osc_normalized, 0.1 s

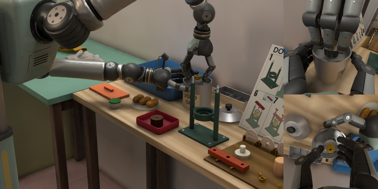R 555 -410 977, -1 8 -100, -17 98 8, 36, tips 0 -28 145, 23 25 147, 0 26 147, -23 26 146. L 552 -392 944, 42 -90 -13, -91 -42 -1, 101, tips 0 62 145, 23 -52 146, 0 -56 146, -23 -56 146. Base. Camera -899 -1193 1584, 75 54 -38, 57 -82 -2

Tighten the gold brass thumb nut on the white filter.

[0.002, -0.004, -0.003, -0.002, -0.005, 0.331, 0.43, 0.000, 0.000, 0.000, 0.000, 0.000, 0.000, 0.000, 0.000, 0.000, 0.000, 0.000, 0.000, 0.000, 0.000, 0.000, 0.000, 0.000, 0.000, -0.36, 0.000, 0.000, 0.000, 0.000, 0.000, 0.000, 0.000, 0.000, 0.000, 0.000, 0.000, 0.000, 0.000, 0.000, 0.000]
